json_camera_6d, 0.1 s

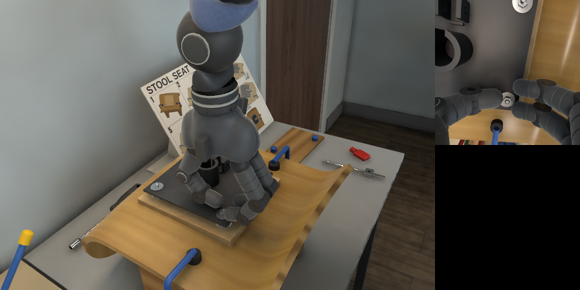R 13 98 575, 8 84 54, 87 20 -45, 11, tips 0 -17 158, 15 16 160, -15 16 160. Base. Camera 625, -7 -84 -54
{"arm": {"position": [0.013, 0.098, 0.575], "rotation": [0.487, -0.509, 0.709, 0.869, 0.204, -0.451], "gripper": 0.011, "thumb": [0.000, -0.017, 0.158], "index": [0.015, 0.016, 0.160], "middle": [-0.015, 0.016, 0.160]}, "base": [0.000, 0.000, 0.000]}

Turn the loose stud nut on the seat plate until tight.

{"arm": {"position": [0.010, 0.097, 0.575], "rotation": [0.100, -0.549, 0.830, 0.992, -0.009, -0.126], "gripper": 0.011, "thumb": [0.000, -0.018, 0.158], "index": [0.015, 0.016, 0.160], "middle": [-0.015, 0.016, 0.160]}, "base": [0.000, 0.000, 0.000]}
